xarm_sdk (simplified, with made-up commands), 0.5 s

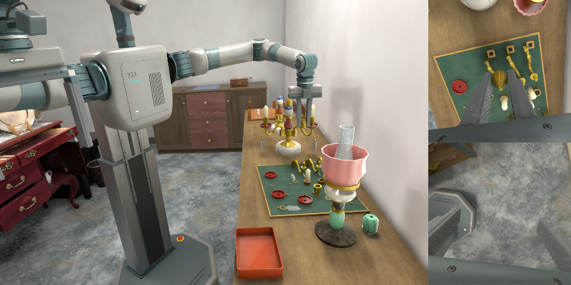R 454 -479 442, 0 0 -100, 0 -100 0, 128. L 565 460 221, 0 -1 -100, 85 52 0, 25. Base. Camera 929 -608 594, -59 72 -37, 79 60 -9
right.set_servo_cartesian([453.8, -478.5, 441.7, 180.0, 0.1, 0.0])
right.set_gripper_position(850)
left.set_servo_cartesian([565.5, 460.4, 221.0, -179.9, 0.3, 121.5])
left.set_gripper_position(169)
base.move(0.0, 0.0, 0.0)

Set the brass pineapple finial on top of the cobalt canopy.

right.set_servo_cartesian([453.9, -478.3, 441.7, 179.9, 0.1, 0.0])
left.set_servo_cartesian([508.2, 579.2, 298.2, -180.1, 0.0, 138.3])
left.set_gripper_position(1)
base.move(0.1, -0.2, 0.0)
